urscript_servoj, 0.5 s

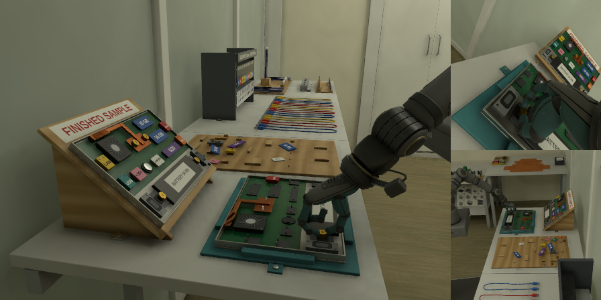R joints -75 66 -44 90 17 17 54, 494 292 786, 0 0 -100, 98 -17 0, 3, tips 10 27 92, 20 47 92, 6 38 59. Torso joints 557. Base. Camera 622 885 1124, 6 -95 -30, -100 -6 -1
servoj([-1.3027, 1.1470, -0.7617, 1.5621, 0.2894, 0.3024, 0.9355])
rq_move(244)
set_thumb([0.010, 0.027, 0.092])
set_index([0.020, 0.047, 0.092])
set_middle([0.006, 0.038, 0.059])
set_torso([0.557])
set_base([0.000, 0.000, 0.0000])

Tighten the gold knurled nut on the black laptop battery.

servoj([-1.3032, 1.1507, -0.7612, 1.5582, 0.2904, 0.3038, 0.9377])
rq_move(238)
set_thumb([0.016, 0.025, 0.091])
set_index([0.015, 0.051, 0.092])
set_middle([0.006, 0.038, 0.058])
set_base([0.000, 0.000, 0.0002])
